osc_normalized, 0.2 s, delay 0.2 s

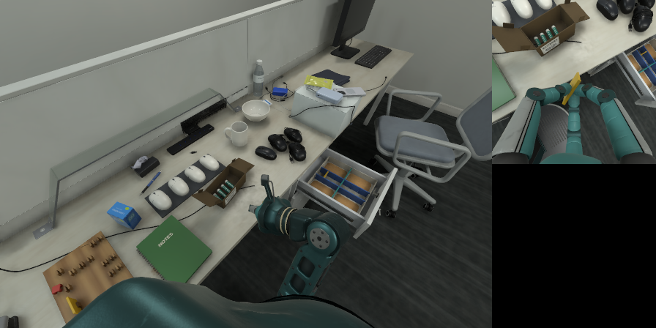R 354 206 912, 35 47 -81, 55 -80 -22, 2, tips 0 -13 152, 7 4 152, -6 4 152. Base. Head 41 49. Camera 88 51 1471, 49 43 -76, 66 -75 0

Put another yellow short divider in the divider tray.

[0.162, -0.253, -0.210, -0.085, 0.125, -0.194, 1.00, 0.000, 0.000, 0.000, 0.000, 0.000, 0.000, 0.000, 0.000, -0.006, 0.000, 0.000, 0.000, 0.000, 0.000]
